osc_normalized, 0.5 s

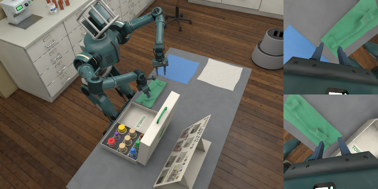R 444 -110 106, 13 17 -98, 81 -59 0, 45. L 446 113 107, 12 -16 -98, -83 -55 -2, 45. Base. Camera 1033 -1070 1343, -37 56 -74, 88 48 -8

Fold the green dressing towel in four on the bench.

[0.137, 0.026, -0.127, -0.040, 0.024, 0.527, 0.23, 0.136, -0.050, -0.128, 0.036, 0.030, -0.527, 0.23, 0.000, 0.000, 0.000]
